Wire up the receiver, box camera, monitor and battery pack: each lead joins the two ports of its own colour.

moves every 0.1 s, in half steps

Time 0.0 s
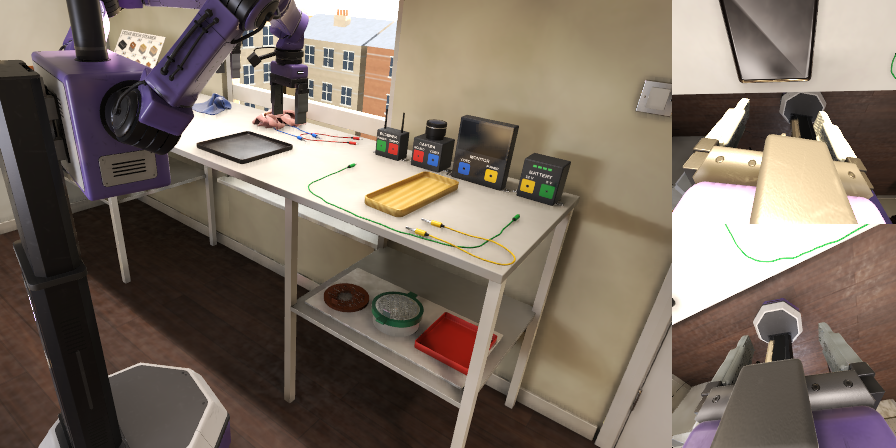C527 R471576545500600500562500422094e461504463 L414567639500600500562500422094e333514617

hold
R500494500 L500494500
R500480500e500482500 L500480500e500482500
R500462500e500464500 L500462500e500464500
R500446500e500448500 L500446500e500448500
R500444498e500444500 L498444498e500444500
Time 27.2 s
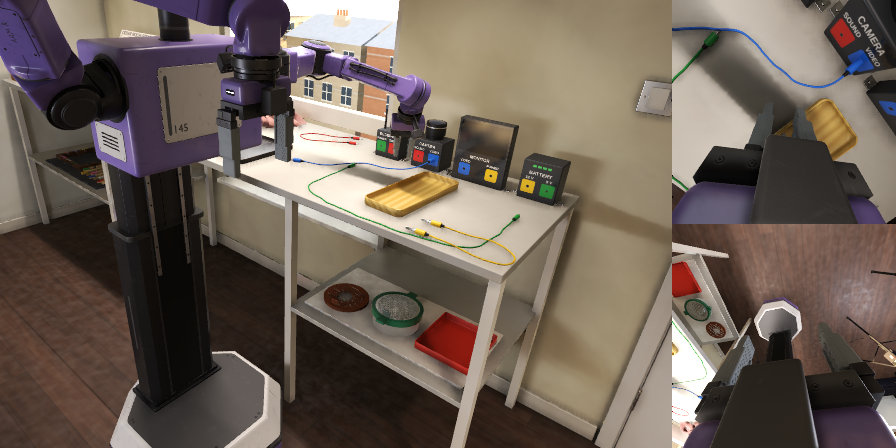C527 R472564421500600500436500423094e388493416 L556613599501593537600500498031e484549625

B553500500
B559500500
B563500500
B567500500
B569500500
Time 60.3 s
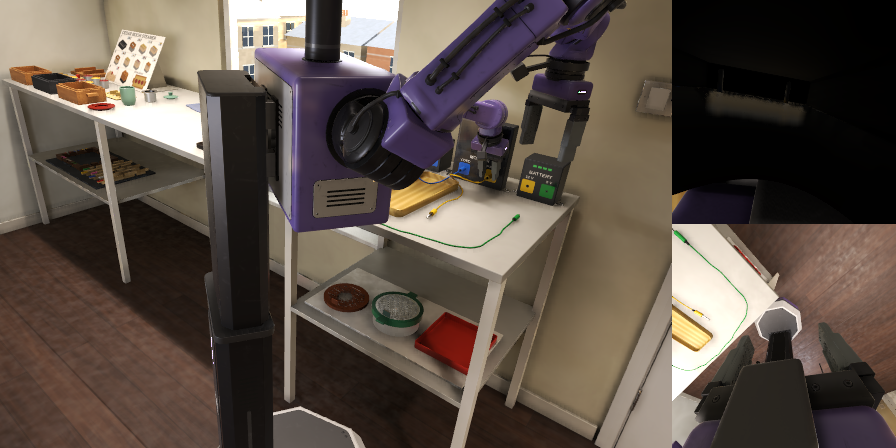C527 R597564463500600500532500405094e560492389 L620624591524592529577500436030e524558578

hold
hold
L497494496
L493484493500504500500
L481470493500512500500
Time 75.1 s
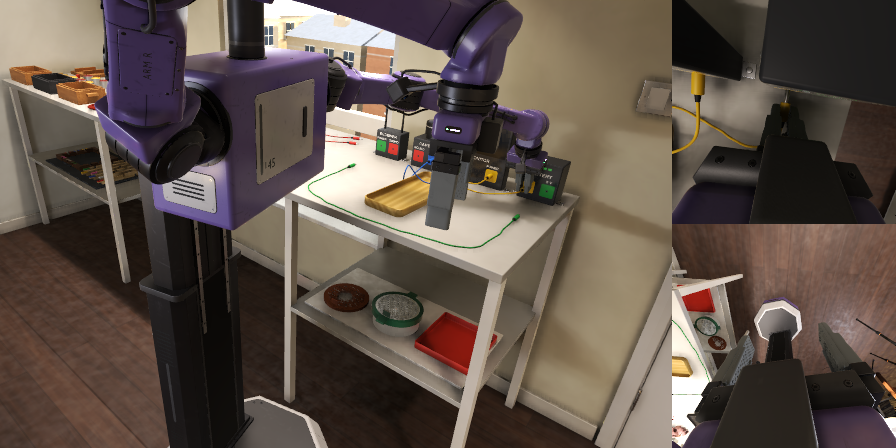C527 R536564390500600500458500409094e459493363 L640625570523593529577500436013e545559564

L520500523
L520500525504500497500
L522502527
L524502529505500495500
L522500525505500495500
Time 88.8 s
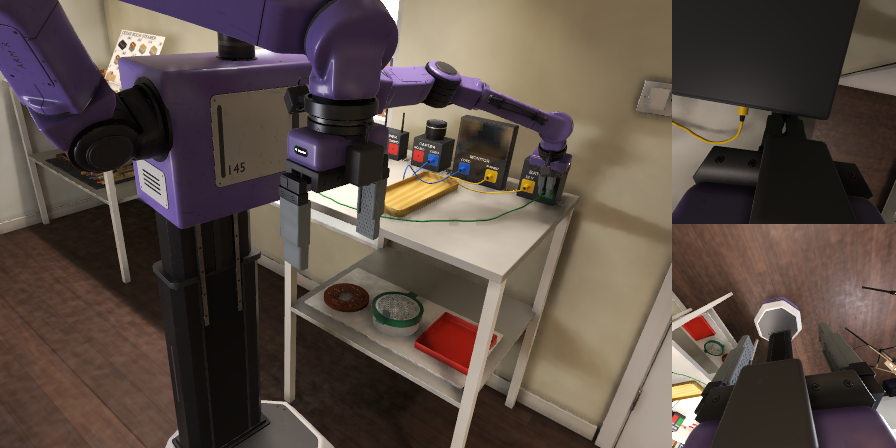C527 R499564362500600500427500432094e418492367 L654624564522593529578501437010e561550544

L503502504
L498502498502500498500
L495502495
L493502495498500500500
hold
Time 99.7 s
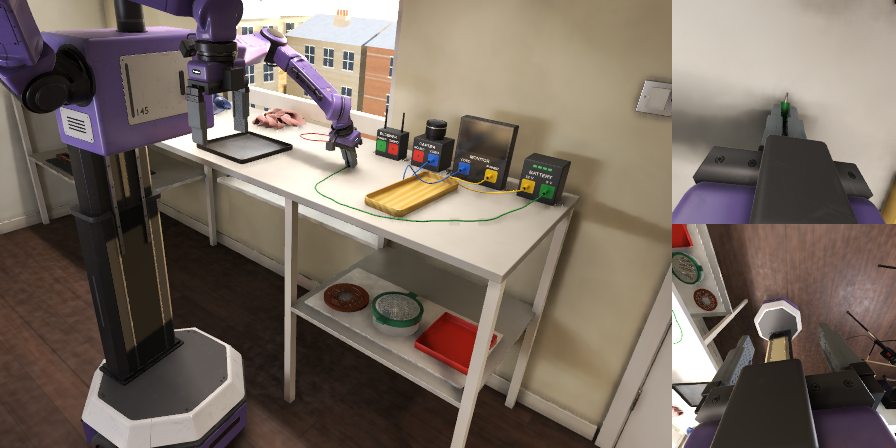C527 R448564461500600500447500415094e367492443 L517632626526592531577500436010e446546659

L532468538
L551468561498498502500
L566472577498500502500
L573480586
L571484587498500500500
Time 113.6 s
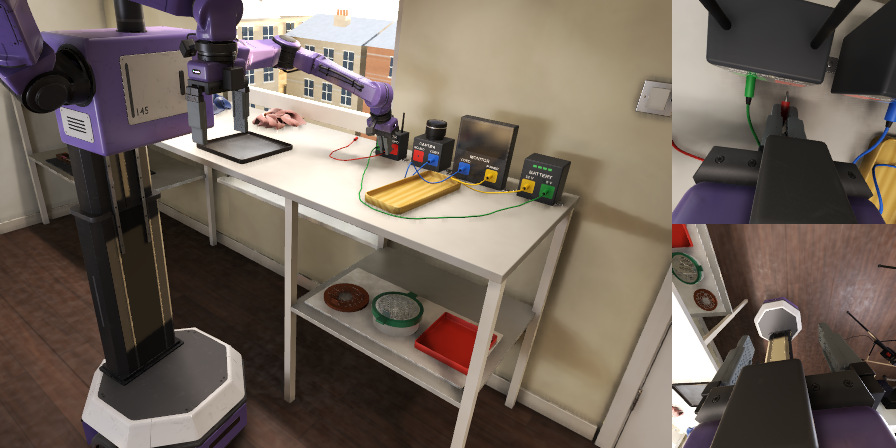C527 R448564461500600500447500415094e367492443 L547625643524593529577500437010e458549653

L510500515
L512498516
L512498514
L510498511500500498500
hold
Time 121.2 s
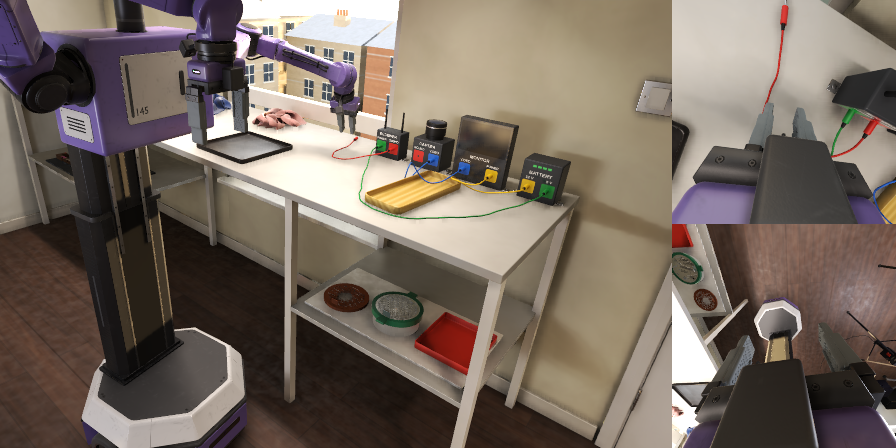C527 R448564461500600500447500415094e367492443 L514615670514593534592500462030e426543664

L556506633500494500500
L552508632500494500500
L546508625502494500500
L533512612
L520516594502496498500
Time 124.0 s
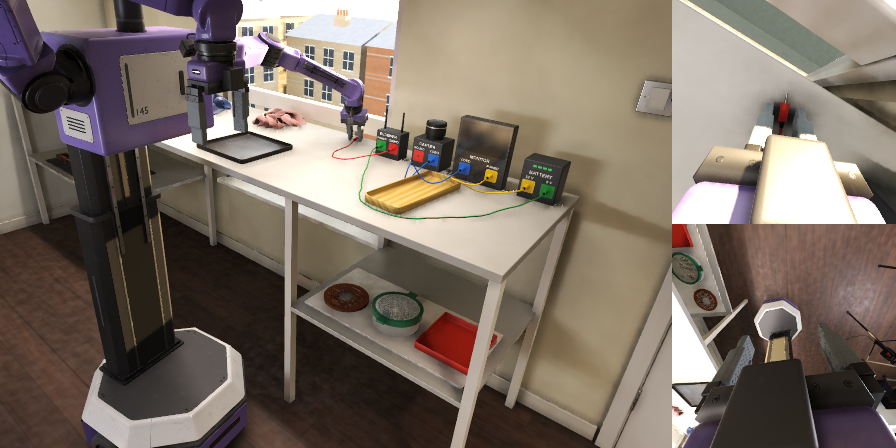C527 R448564461500600500447500415094e367492443 L523633705513593535594500466030e443549660

hold
hold
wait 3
L500492500
L500480500500502500500
L499458494500504500500
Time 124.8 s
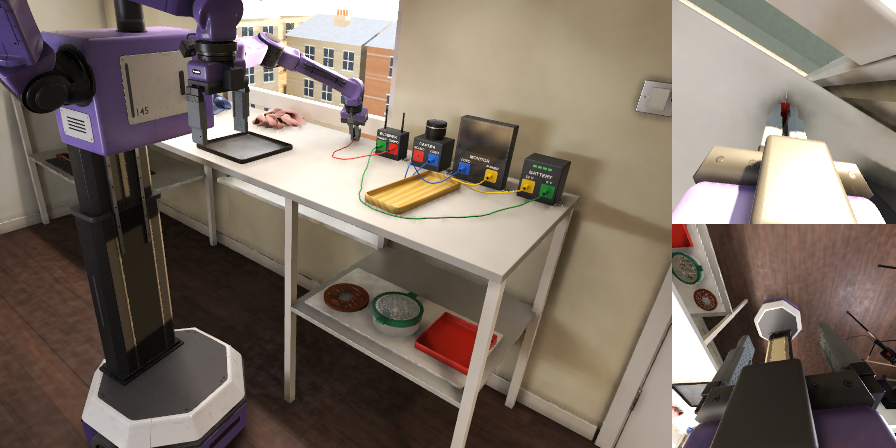C527 R448564461500600500447500415094e367492443 L523632705513593535594500465011e443549660

L496440486500508500500
L489432463500508500500
L483436438500508500500
L474450407500508500500
L469464381500508500500
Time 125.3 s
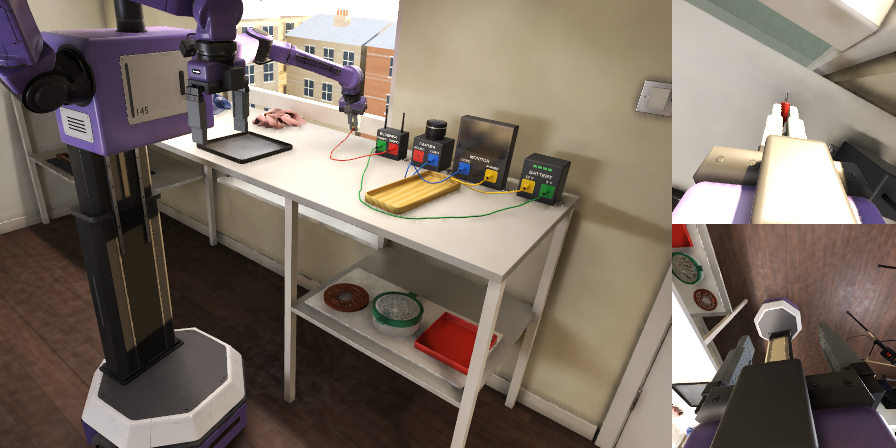C527 R448564461500600500447500415094e367492443 L521620696515593535592500460011e433546663

L464476366
L461482356500506500500
L461484354500506502500
L460484352498506502500
L469486355498506502500
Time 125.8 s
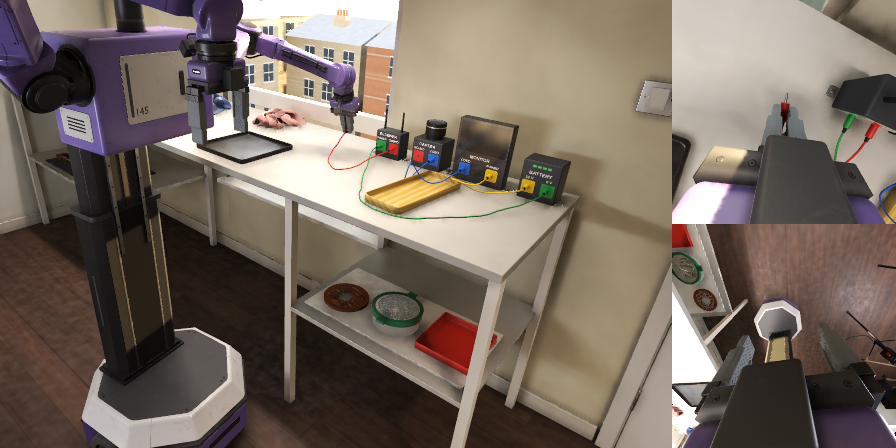C527 R448564461500600500447500415094e367492443 L513615667517592535590500456011e425541664

L482488359498506502500
L509492367498508500500
L539494377498510500500
L573498388500514500500
L598500399500514500500
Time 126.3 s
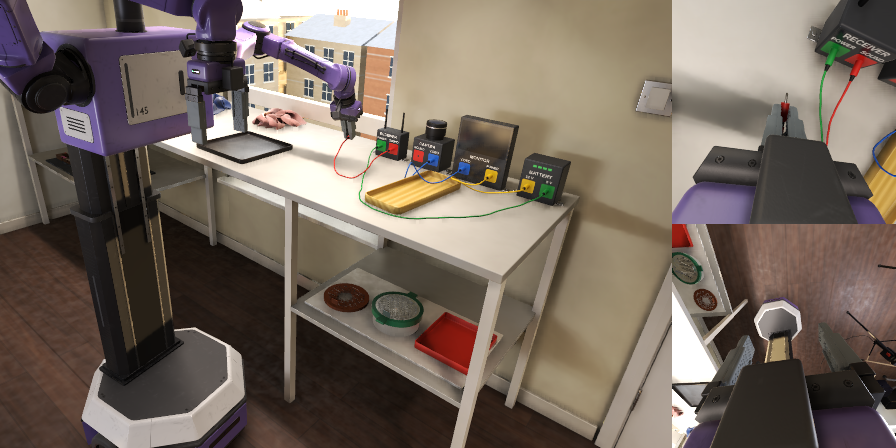C527 R448564461500600500447500415094e367492443 L516613641519593533587500450011e435542662

L614504409500514500500
L624508421500514500500
L631514439500514500500
L635520456500514498500
L633528472500514498500
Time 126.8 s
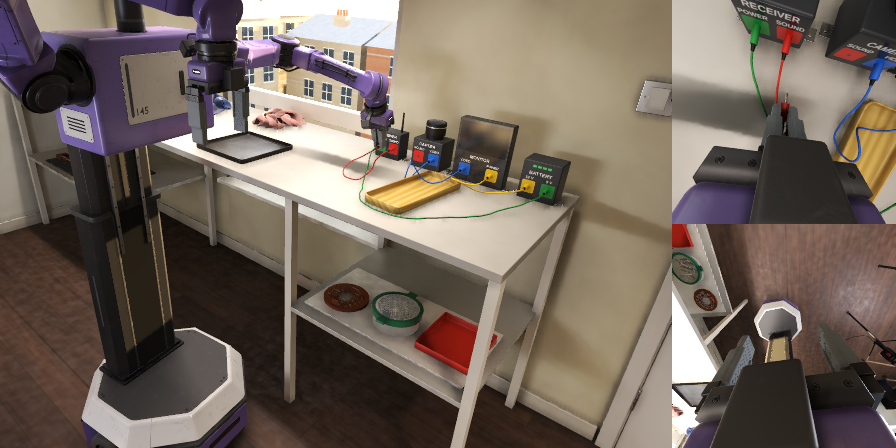C527 R448564461500600500447500415094e367492443 L542616625521593531582501442011e460549651

L627532484500512498500
L609536498500510498500
L586538508
L557534518
L536526523
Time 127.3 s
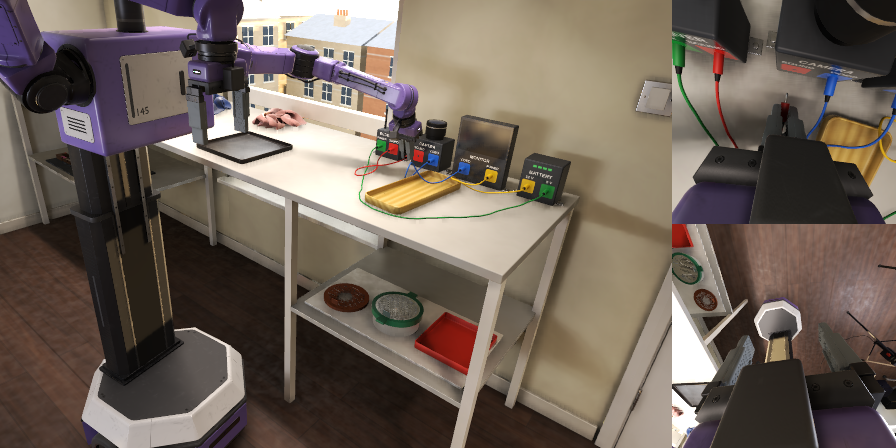C527 R448564461500600500447500415094e367492443 L563623624522593529578501437011e474554637

L519516521
L511508517500502498500
hold
hold
hold
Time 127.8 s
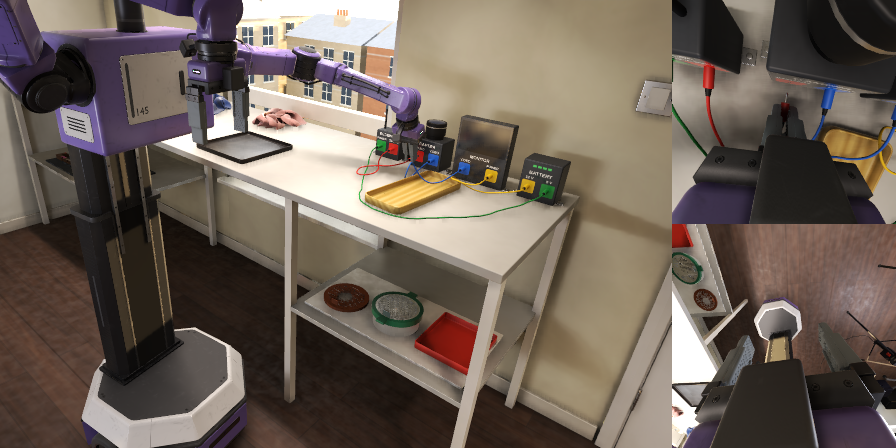C527 R448564461500600500447500415094e367492443 L566625627524593529577500436011e475555636

L500500500
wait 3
L505498503
L509498509
L512498514
L514498516
L512498514
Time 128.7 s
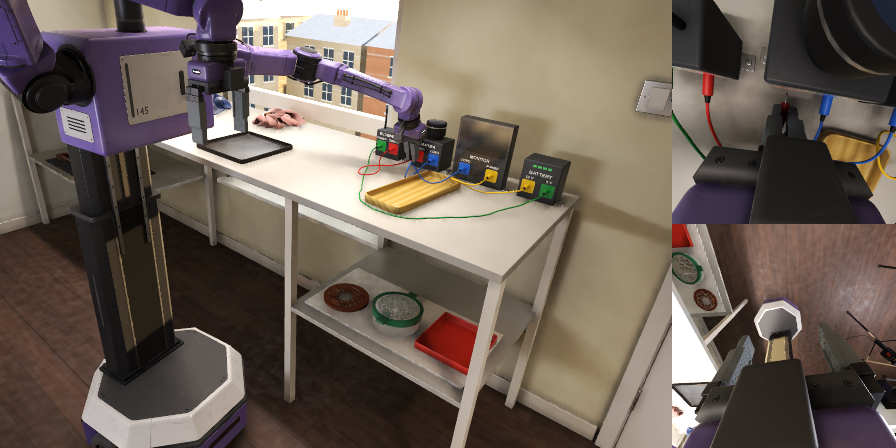C527 R448564461500600500447500415094e367492443 L568625629524593529577500436011e476555635

L510498513
hold
L505500505
hold
hold
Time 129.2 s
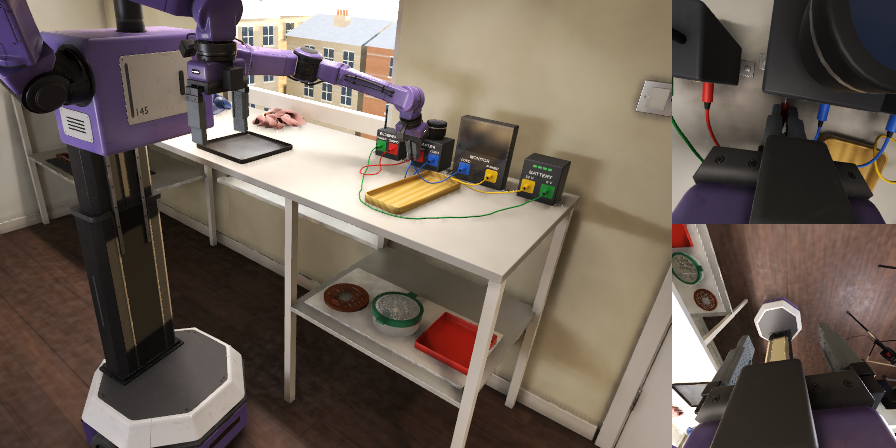C527 R448564461500600500447500415094e367492443 L569625630524593529577500437011e477555634

hold
L503500508
L508500511
L511500517502498500500
L515500520504498497500
L515502522
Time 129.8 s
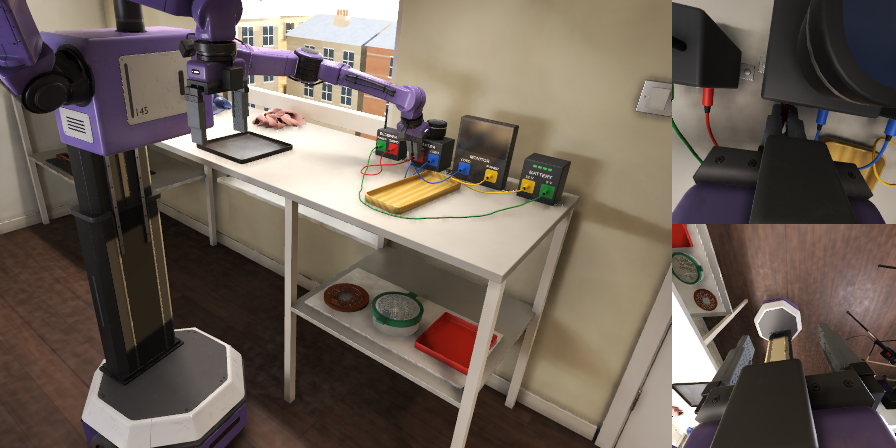C527 R448564461500600500447500415094e367492443 L570625631523593529578500437011e477556633

L516502524
L513502520504500497500
hold
hold
hold
R507500507 L508502513
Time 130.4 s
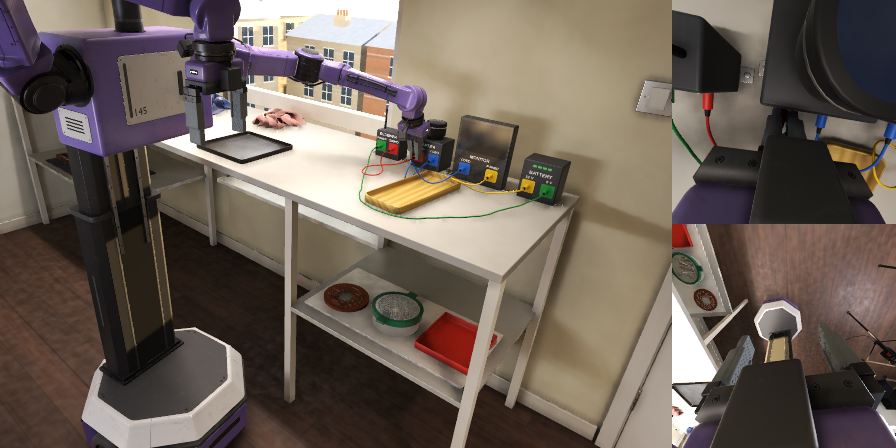C527 R447564460500600500447500415094e367492443 L571625632523593529577501437011e478556632

L503500508
R505500505 L498500502502500498500
L496500499
L496500499500500500500
L495500497
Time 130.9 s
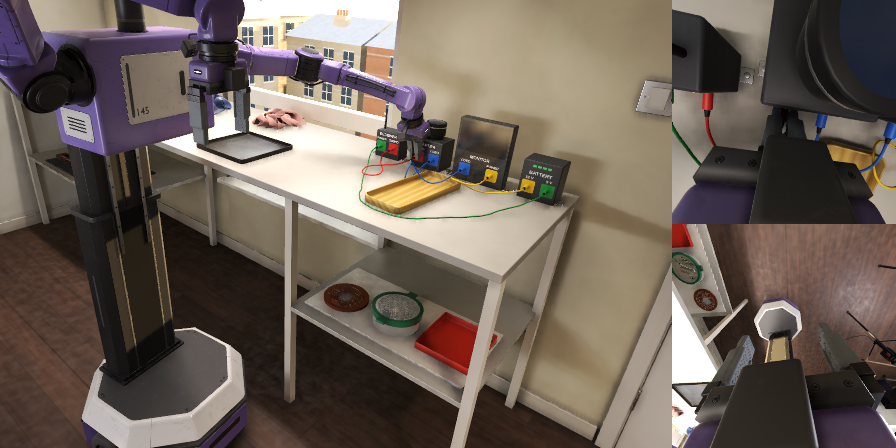C527 R448564461500600500448500415094e368492443 L571625632524593529577500436011e477555633

hold
hold
L498498500500500500500
hold
R498500498
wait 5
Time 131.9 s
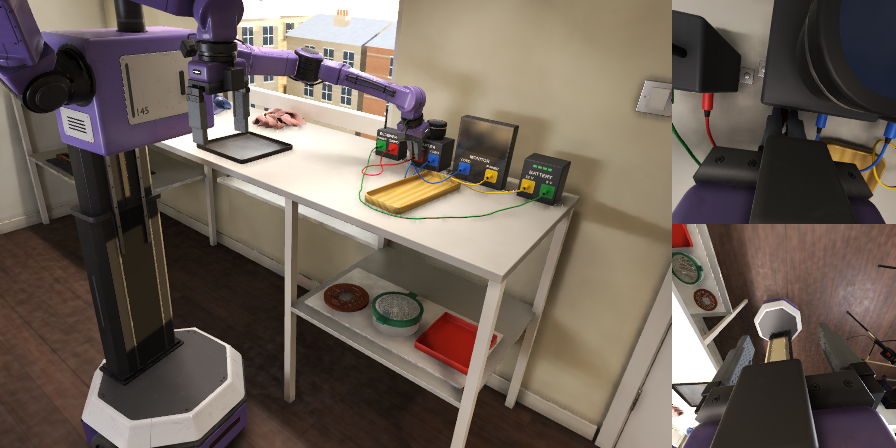C527 R448564461500600500447500415094e367492443 L571625632524592529577500436011e477555633

L500498498500500500520
hold
hold
L500500500
hold
L498496498
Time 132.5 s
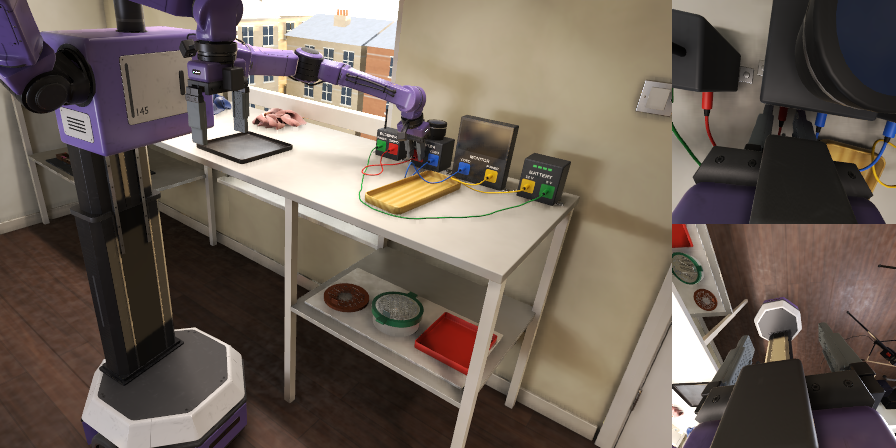C527 R448564461500600500447500415094e367492443 L571625632524593529577500436031e477555633

L493486495
L486468486500498500500
L478450473
L467436452
L454428432
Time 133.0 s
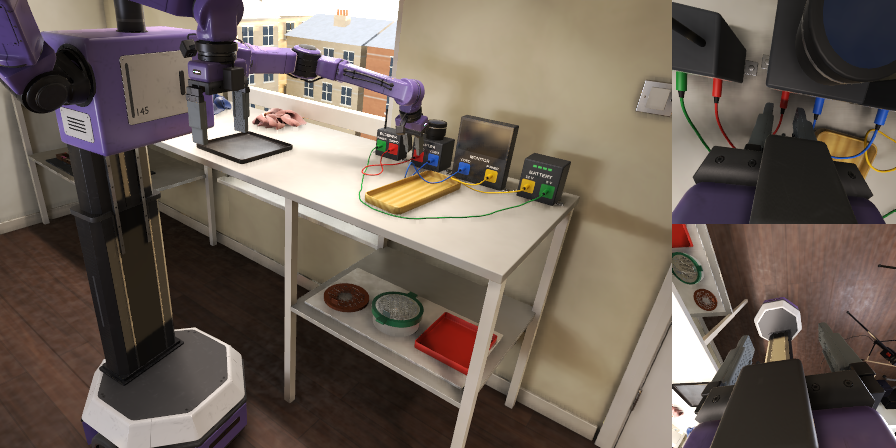C527 R448564461500600500447500415094e368492443 L568618628524592529578500437031e475553636

L443424411498500502500
L433424399
L428426393
L427428389
L430432395
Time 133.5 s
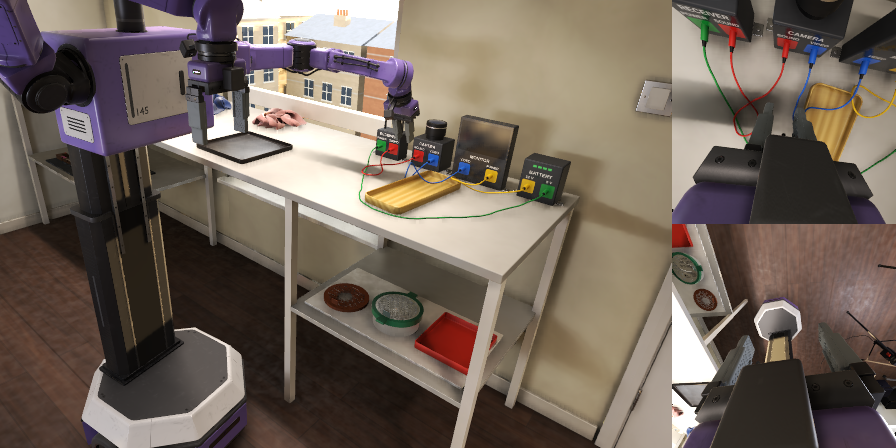C527 R448564461500600500447500415094e368492443 L554602608524593529578500437031e472549640

L435438400e510492488
L446450419e512496488
L459462439
L474478463
L487490482
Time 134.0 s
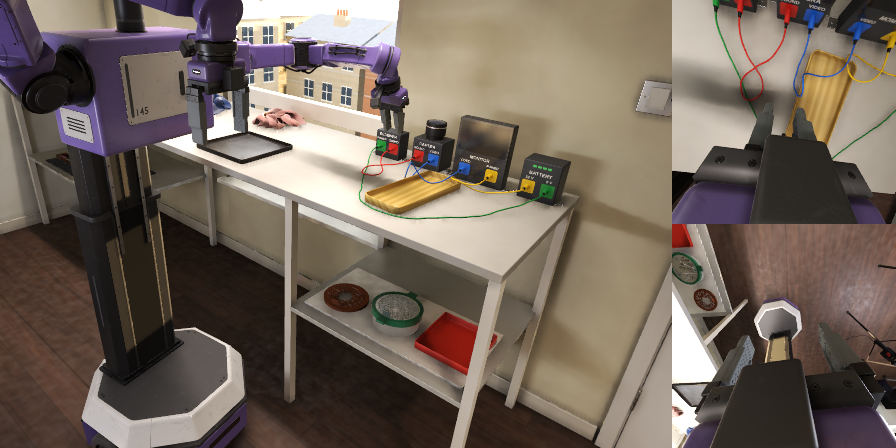C527 R448564461500600500447500415094e367492443 L544592592524593529578500437031e474547638

hold
hold
hold
hold
hold
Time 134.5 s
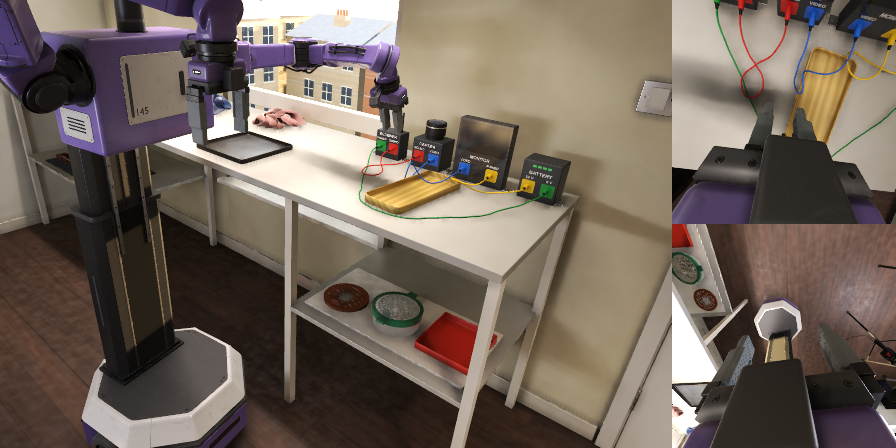C527 R448564461500600500447500415094e367492443 L543592591523593529578500437031e474547637

hold
hold
hold
hold
hold
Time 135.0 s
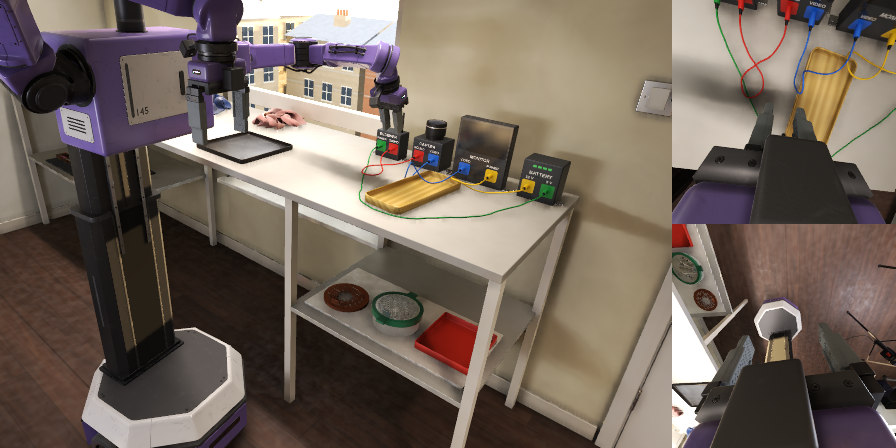C527 R448564461500600500447500415094e367492443 L543592591523593529578500437031e475547637

done
